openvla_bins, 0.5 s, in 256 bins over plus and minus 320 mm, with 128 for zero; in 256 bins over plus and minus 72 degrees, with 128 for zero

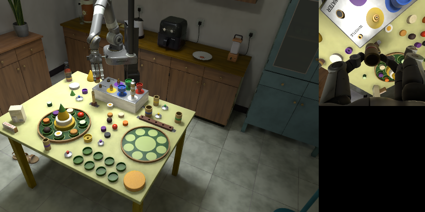R -508 -265 1961, -6 83 55, 37 53 -76, 38, tips 0 -32 176, 30 102 174, 0 30 178, -30 95 176. Base. Camera 2133, 8 -79 -60

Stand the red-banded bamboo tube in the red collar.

174 118 126 128 128 128 40 128 128 128 128 128 128 128 128 128 128 128 128 128 128 128
